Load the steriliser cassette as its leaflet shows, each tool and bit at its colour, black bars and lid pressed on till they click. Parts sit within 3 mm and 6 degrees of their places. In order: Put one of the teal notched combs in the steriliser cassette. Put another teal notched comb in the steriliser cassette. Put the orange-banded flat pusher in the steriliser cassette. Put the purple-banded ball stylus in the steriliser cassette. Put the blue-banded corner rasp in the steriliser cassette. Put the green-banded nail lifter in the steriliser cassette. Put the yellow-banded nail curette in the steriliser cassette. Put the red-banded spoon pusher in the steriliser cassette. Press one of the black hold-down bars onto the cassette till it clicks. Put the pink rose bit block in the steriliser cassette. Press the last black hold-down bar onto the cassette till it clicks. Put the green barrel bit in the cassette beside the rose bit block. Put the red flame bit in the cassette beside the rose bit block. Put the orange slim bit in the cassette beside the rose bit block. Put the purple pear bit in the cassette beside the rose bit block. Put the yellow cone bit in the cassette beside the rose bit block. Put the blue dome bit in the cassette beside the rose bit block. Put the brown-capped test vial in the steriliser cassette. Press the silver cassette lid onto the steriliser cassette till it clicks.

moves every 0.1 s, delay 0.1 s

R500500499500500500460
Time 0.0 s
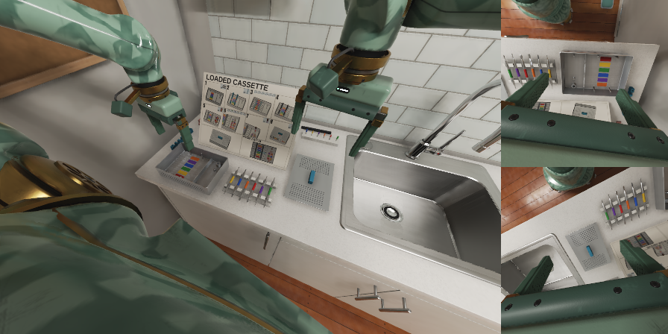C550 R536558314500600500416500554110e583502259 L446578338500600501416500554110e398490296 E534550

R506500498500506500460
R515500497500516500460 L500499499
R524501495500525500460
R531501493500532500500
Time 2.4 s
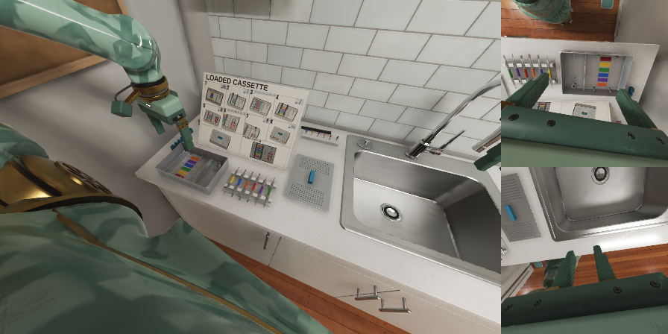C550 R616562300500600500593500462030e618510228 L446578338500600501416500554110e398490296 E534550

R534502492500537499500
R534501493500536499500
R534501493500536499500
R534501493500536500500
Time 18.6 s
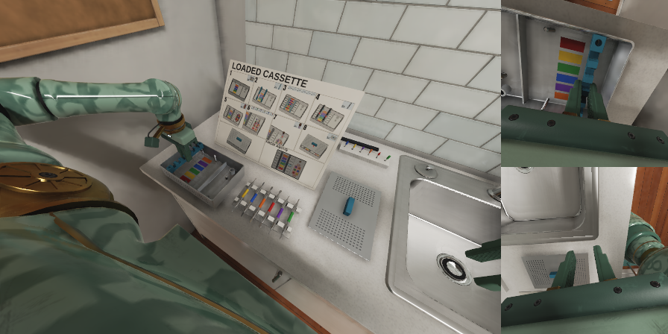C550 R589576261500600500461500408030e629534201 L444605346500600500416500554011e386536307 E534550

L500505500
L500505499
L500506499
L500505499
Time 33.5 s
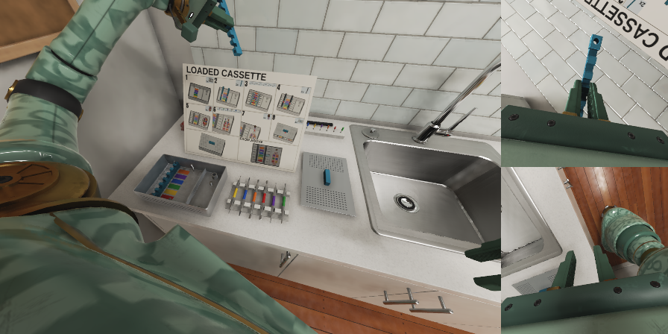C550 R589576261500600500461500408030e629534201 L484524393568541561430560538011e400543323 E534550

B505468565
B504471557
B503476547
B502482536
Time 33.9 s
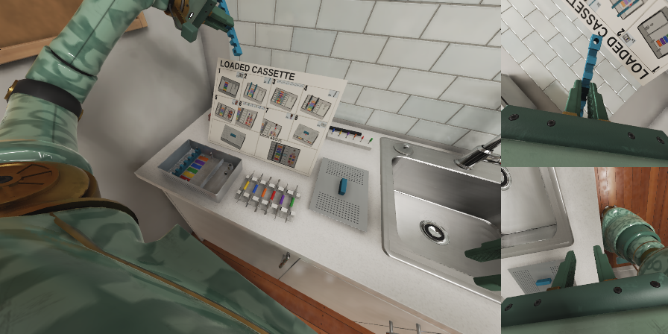C550 R589576261500600500461500408030e629534201 L484524393568541561430560538011e400543323 E534550

B501488525
B501494512
hold
hold
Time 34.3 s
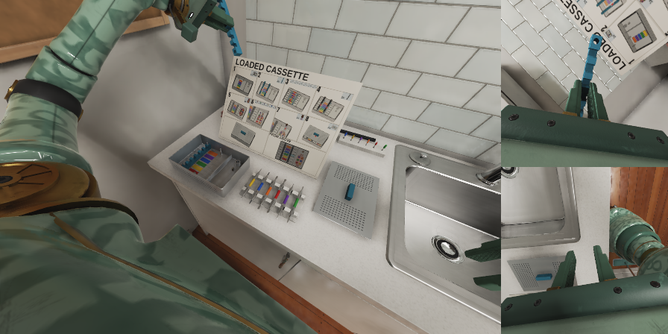C550 R589576261500600500461500408030e629534201 L484524393568541561430560538011e400543323 E534550

hold
hold
L497510488495502504500
L493522475490505509500
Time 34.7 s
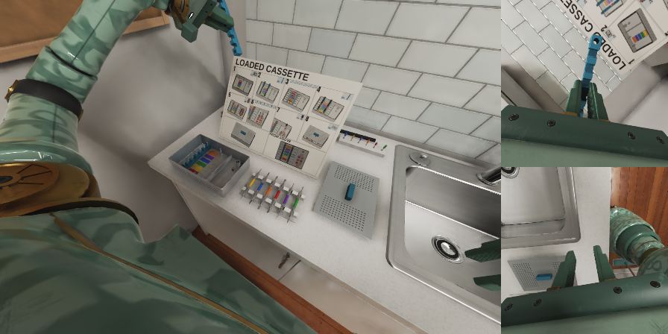C550 R589576261500600500461500408030e629534201 L484524393568541561430560538011e401543323 E534550

L488532463486508515500
L486540454483510519500
L484544449481511521500
L483545448480512523500
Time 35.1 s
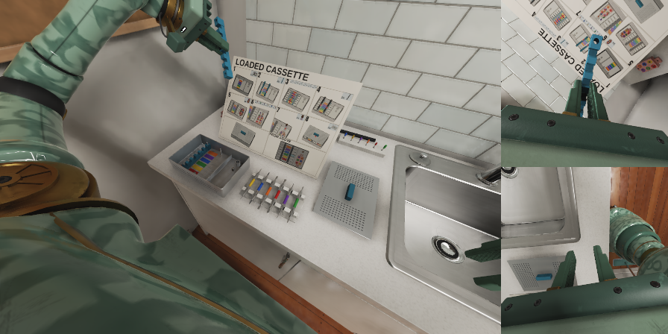C550 R589576261500600500461500408030e629534201 L480537378563564544422552535011e396540319 E534550

L482544447481512524500
L482544448482511524500
L481546452483511524500
L480550459484512525500
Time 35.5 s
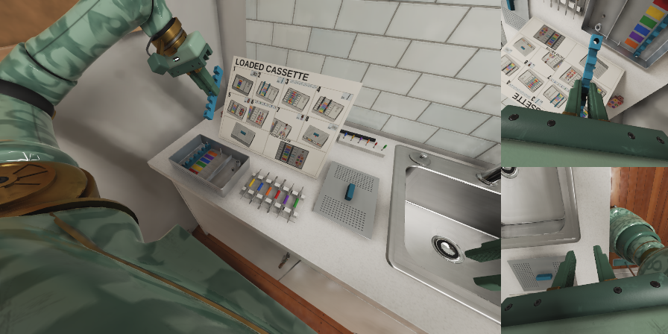C550 R589576261500600500461500408030e629534201 L473557356542590514414535537011e394539317 E534550

L481556473485511526500
L484559486486511526500
L487554496489510523500
L489546502492508518500
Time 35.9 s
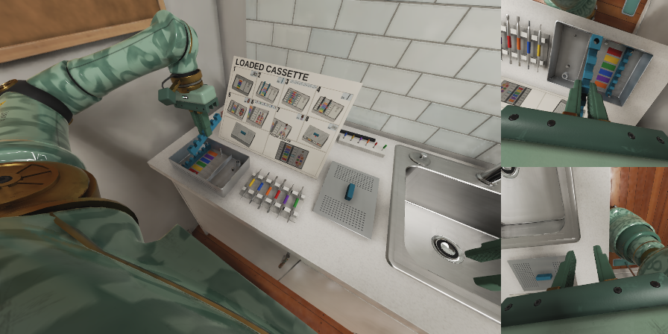C550 R589576261500600500461500408030e629534201 L466580344507599488412512546011e399544321 E534550

L492537504496504510500
L496529505
L498516503
hold
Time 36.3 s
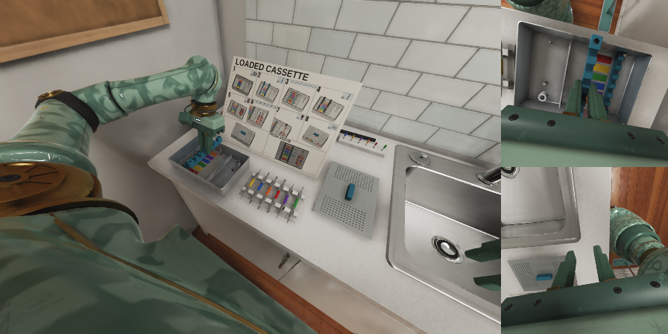C550 R589576261500600500461500408030e629534201 L463597345489597480414501551011e404550325 E534550

hold
hold
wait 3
L499500499
L499502499
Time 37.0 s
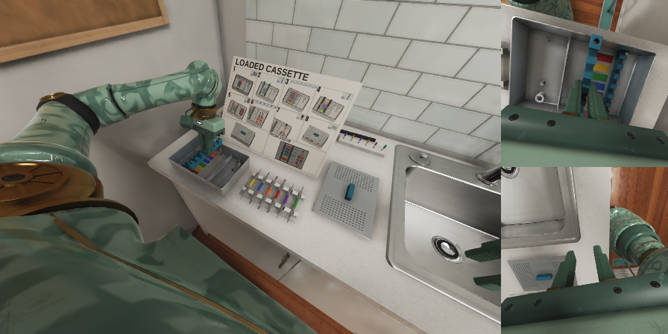C550 R589576261500600500461500408030e629534201 L462599346489597480414501551011e404551324 E534550

L500504499
L500505500
L500505500
L500505500
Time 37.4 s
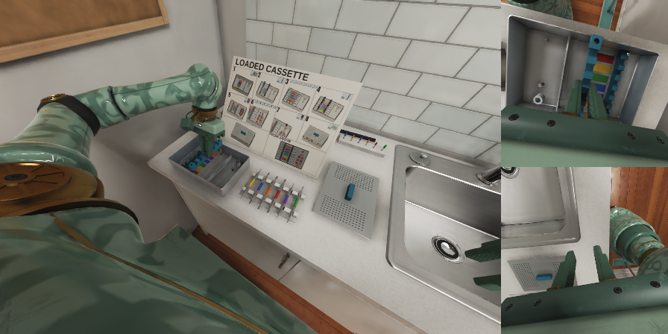C550 R589576261500600500461500408030e629534201 L462601346489597480414501551011e404551324 E534550

L500505499
L499505499
L500505499
L500505500
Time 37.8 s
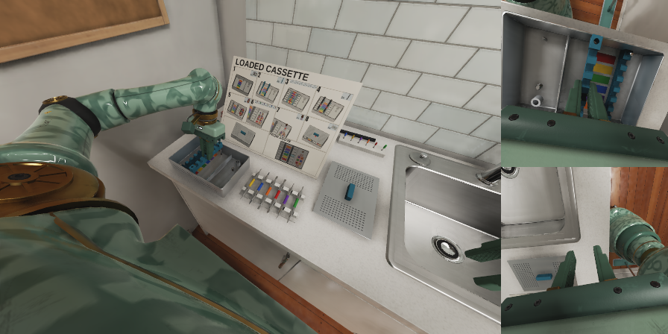C550 R589576261500600500461500408030e629534201 L462603346489597480414501551011e404552324 E534550

L500505500
L500505500
L500505499
L500505499
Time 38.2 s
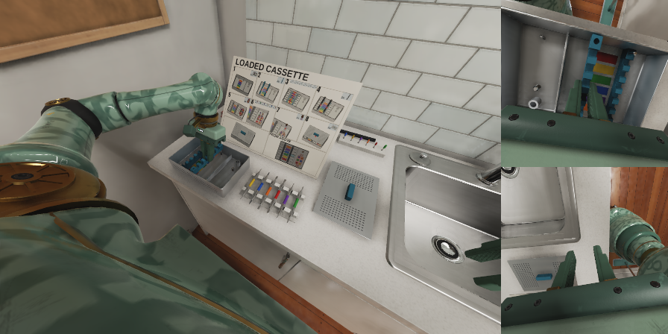C550 R589576261500600500461500408030e629534201 L462606346489597480414501551011e404553324 E534550

L500505499
L500505499
L500505499
L500505500
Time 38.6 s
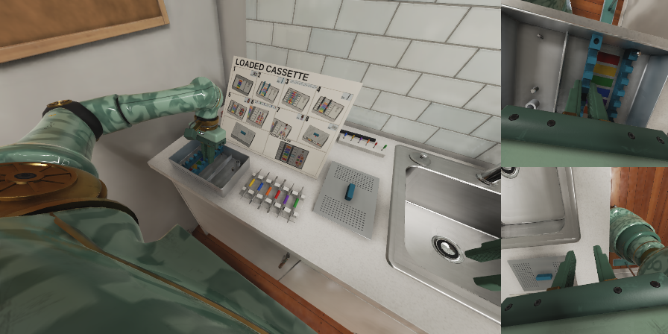C550 R589576261500600500461500408030e629534201 L462608346489597480414501551011e404554323 E534550

L500505500
L500505499
L500505499
L500505499
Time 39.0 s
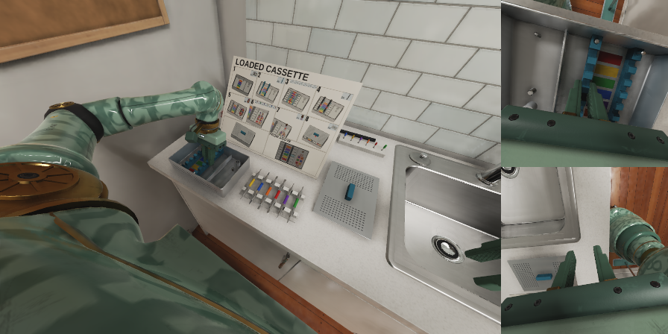C550 R589576261500600500461500408030e629534201 L462611346489597480414500551011e404555323 E534550

L500505500
L500504500
hold
L500501499499500500500
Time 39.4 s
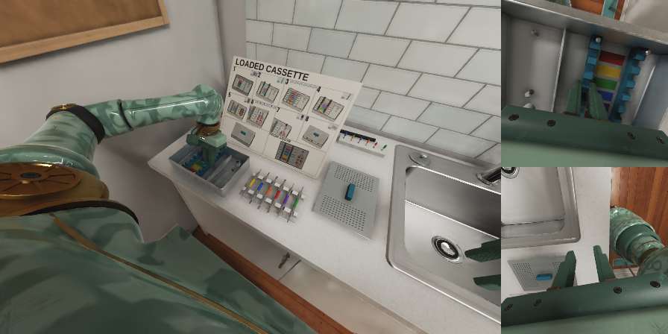C550 R589576261500600500461500408030e629534201 L462613346489598481414501551011e404556323 E534550

hold
hold
L500500500500500500500
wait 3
L500500500500500500511
hold
hold
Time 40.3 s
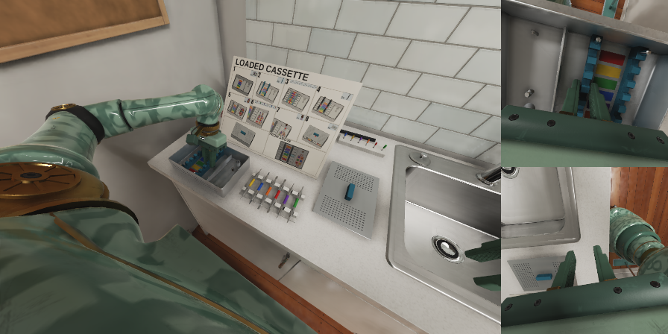C550 R589576261500600500461500408030e629534201 L462613346489598481414501551022e404556323 E534550

hold
L500496500
L501487502499500501500
L504477503
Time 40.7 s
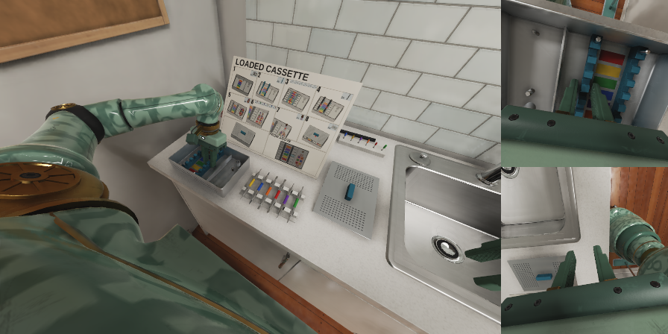C550 R589576261500600500461500408030e629534201 L462612346489598481414501551022e404556323 E534550

L514468500502500499500
L524465493504500498500
L535476483504499498500
L544490474505499497500
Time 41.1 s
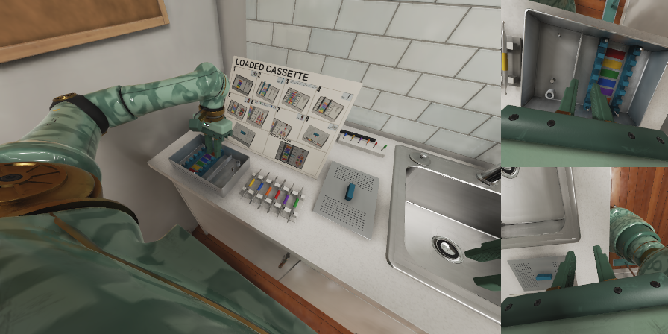C550 R589576261500600500461500408030e629534201 L470598345491598484414500551022e408552326 E534550

L547499469505499497500
L547502468505499497500e534511513
L546503468505500496500e538513511
L546503468505500496500e541511510
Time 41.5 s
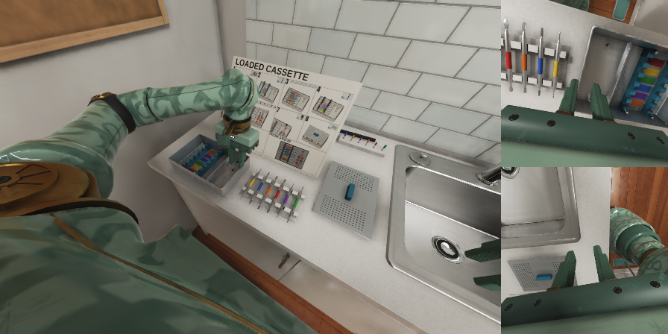C550 R589576261500600500461500408030e629534201 L491598332494599491413499550022e421555332 E534550

L544503469504500496500e543508508
L540502472504499497500e541506506
L531501479504499497500e534505503
L521501486
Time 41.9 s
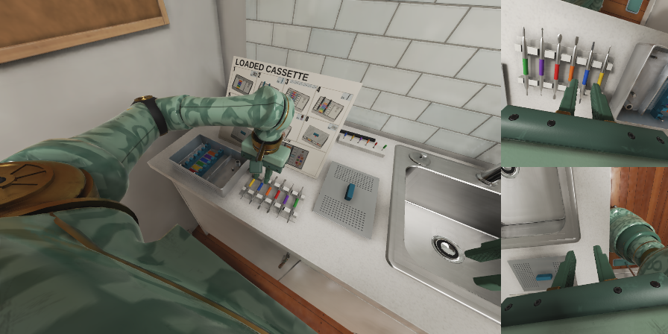C550 R589576261500600500461500408030e629534201 L509599320498600498413499549022e439558336 E534550

L510501492
hold
hold
L499501500
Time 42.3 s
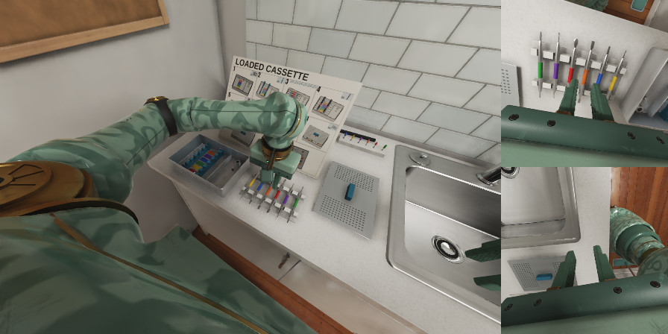C550 R589576261500600500461500408030e629534201 L513600317500600499413500549022e445559337 E534550

L499507501
L499513501
L500518500501499500500
L500519500
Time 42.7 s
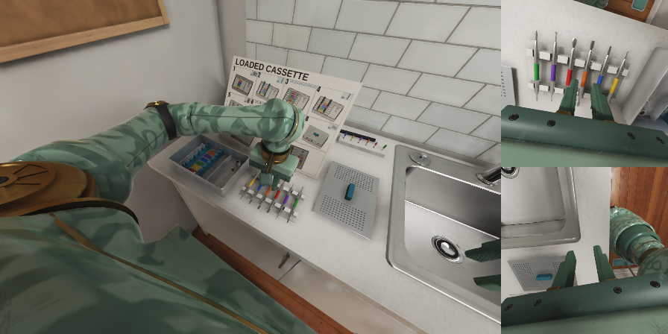C550 R589576261500600500461500408030e629534201 L513604317500600499413500549022e445561336 E534550

L500517500500499500500
L499514500
L499510499
L500507499e498509496
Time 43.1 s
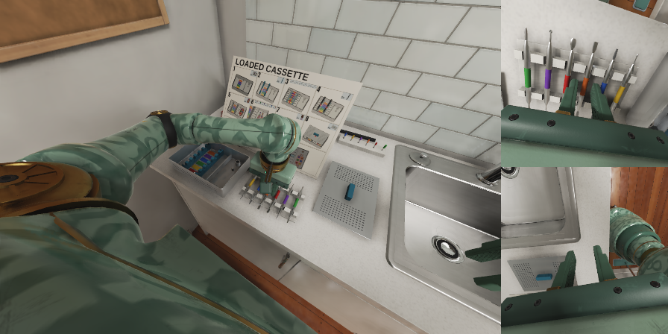C550 R589576261500600500461500408030e629534201 L513611317499600500412500548022e444567334 E534550

L500503500
L500501500
hold
L500500499500500499478
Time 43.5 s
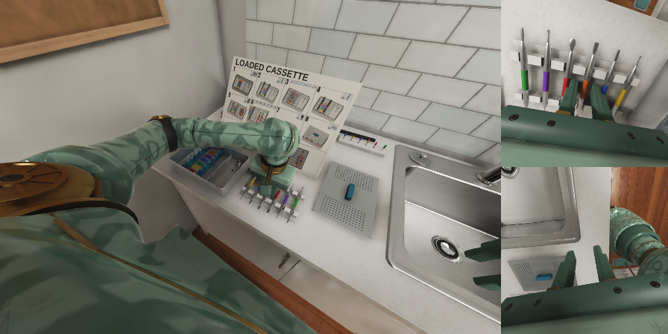C550 R589576261500600500461500408030e629534201 L513613317499600500412500548022e444569333 E534550

hold
L499500500500500500500
hold
hold
hold
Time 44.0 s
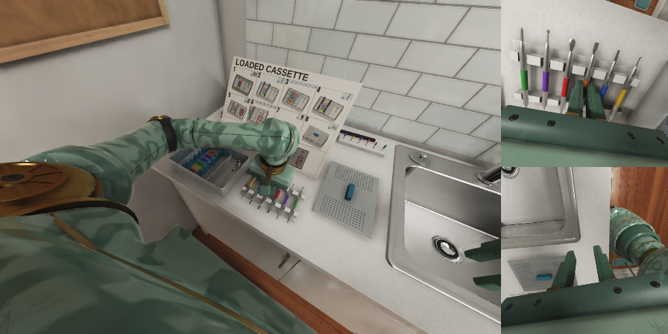C550 R589576261500600500461500408030e629534201 L513613318500600500412500548006e443569333 E534550

L499489500500497500500
L497477502500493500500
L488471511500483500500
L476471521500473500500
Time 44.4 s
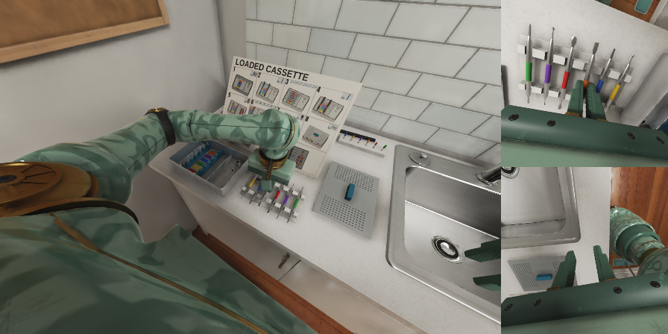C550 R589576261500600500461500408030e629534201 L512606318500600500408500540006e443565335 E534550

L464480531500467500500e459478500
L457491538500464501500e452485493
L455498540500463501500e451489488
L455501540500463500500
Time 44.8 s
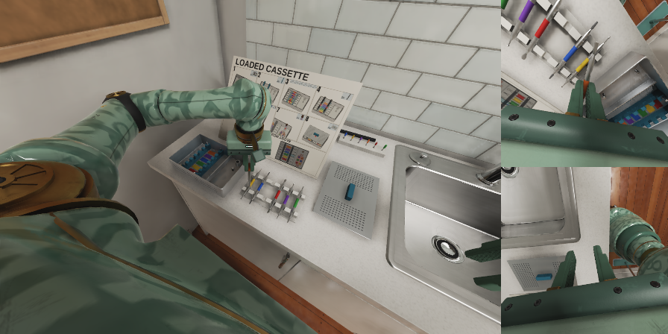C550 R589576261500600500461500408030e629535201 L496599332500600500400500490006e427555334 E534550

L454503540500463500500
L454502540501463501500
L455502539501464501500
L458502536501467501500
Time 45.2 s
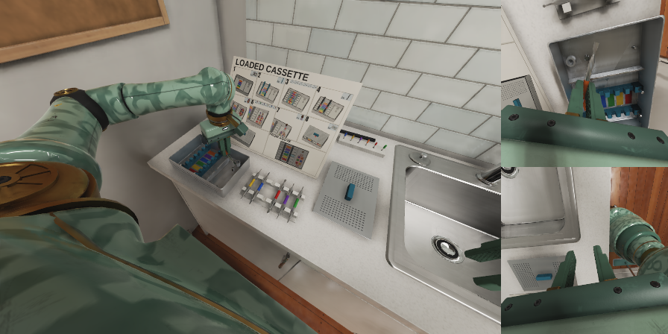C550 R589576261500600500461500408030e629534201 L475600350500600500421500438006e409550327 E534550

L467501529501474500500
L477500520501482500500
L488500510500490501500
hold
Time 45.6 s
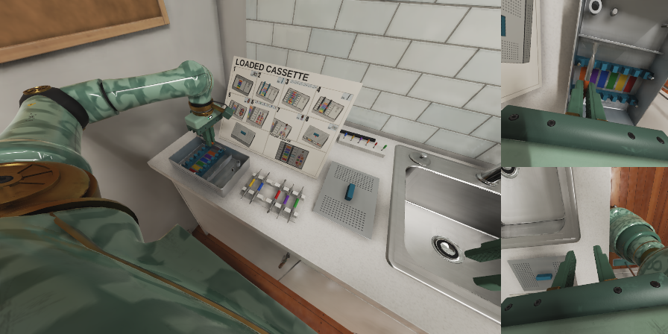C550 R589576261500600500461500408030e629534201 L462601361500600500448500415006e401547323 E534550

hold
L500499500
L500500500
L501506500
L501513499
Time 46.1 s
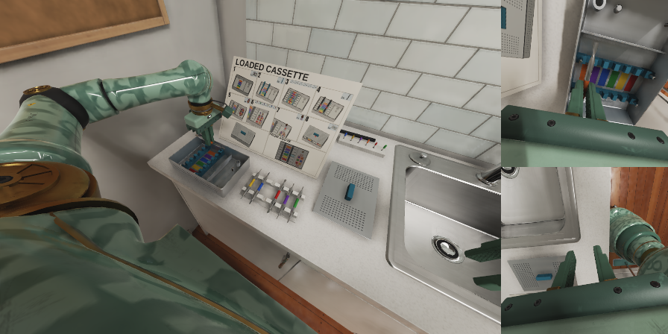C550 R589576261500600500461500408030e629534201 L462601361500600500449499414006e402547323 E534550

L500517499
L500517499501500499500
L500515499
L500512499
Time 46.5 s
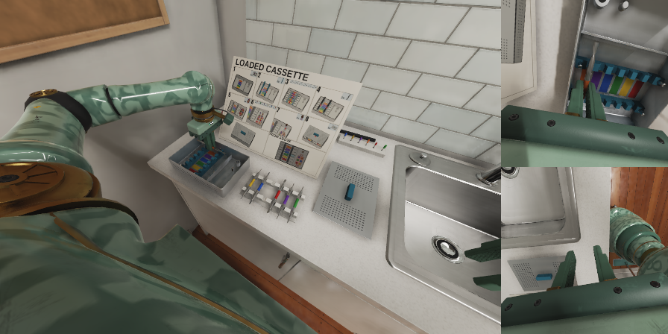C550 R589576261500600500461500408030e629534201 L462608361500600500449500414006e402549323 E534550

L500509499
L500506500
hold
hold
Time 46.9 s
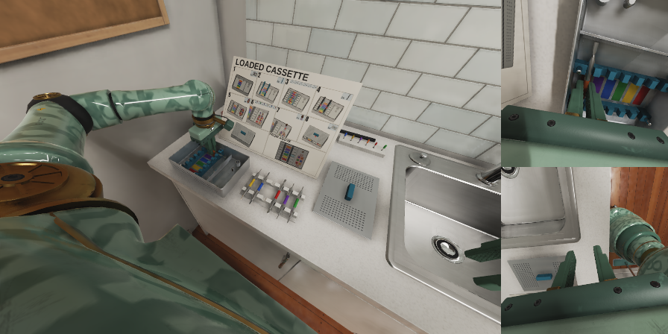C550 R589576261500600500461500408030e629534201 L462612361500600500449500414006e402550323 E534550

hold
L500500500500500500500
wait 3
L500500500500500500510
L500500500500500500506
hold
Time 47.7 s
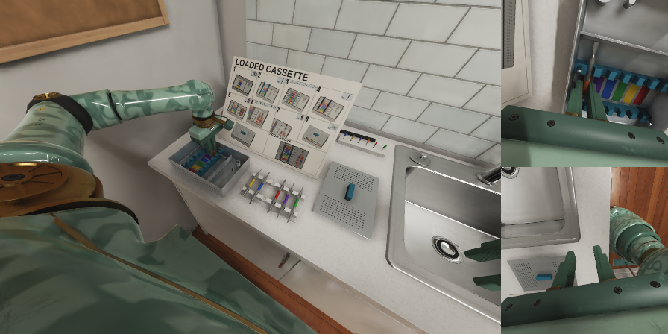C550 R589576261500600500461500408030e629534201 L462612361501600500449500414016e402550323 E534550

hold
L500495500
L500482499500500501500
L503471496500504501500
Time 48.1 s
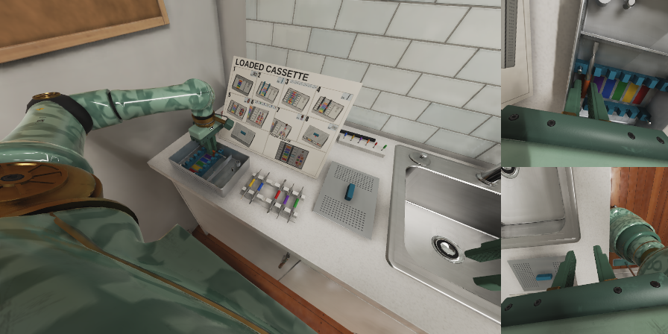C550 R589576261500600500461500408030e629534201 L462611361501600500449500414012e402550322 E534550

L513468489500514500500
L525473480500523500500
L537484469500529500500
L546494462499532500508
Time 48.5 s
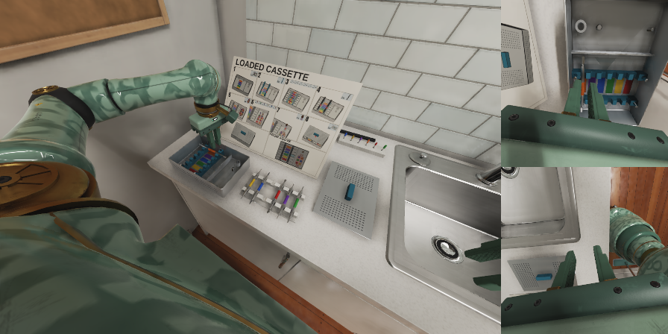C550 R589576261500600500461500408030e629534201 L470598355500600501429501429012e404548324 E534550

L548499460499533500500
L549501459499533500500
L549502458500533500500
L548502459500533500500
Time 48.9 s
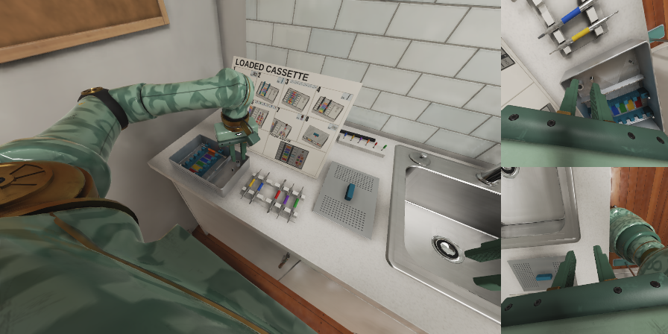C550 R589576261500600500461500408030e629534201 L489598340500600500406500466020e418552332 E534550

L548502459499533500500e554514510
L548502460499532500500e556514506
L547502460500531499500e557512502
L541501464500528499500e551510498
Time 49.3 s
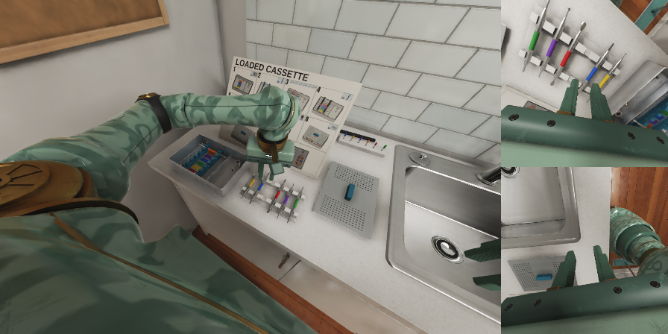C550 R589577261500600500461500408030e629534201 L513599320499600500402499522020e442557337 E534550

L532500473500522499500e540507495
L520500483500514499500e526505495
L508501491499506500500
hold
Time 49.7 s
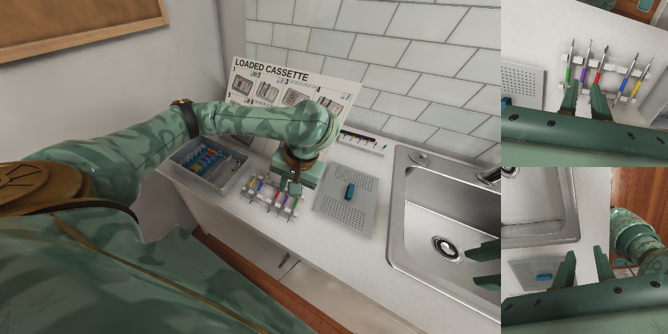C550 R589576261500600500461500408030e629534201 L525600310500600500413500549020e460560336 E534550

L500499500500500499500
hold
hold
L500507501
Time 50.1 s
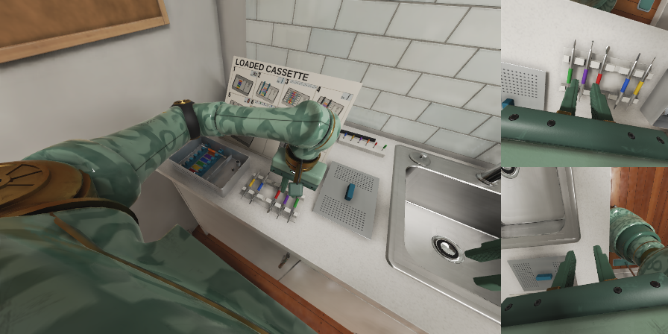C550 R589576261500600500461500408030e629534201 L526600310500600500413500549020e460560336 E534550

L500515502500499500500
L500519501
L500519500500499500500
L500517500
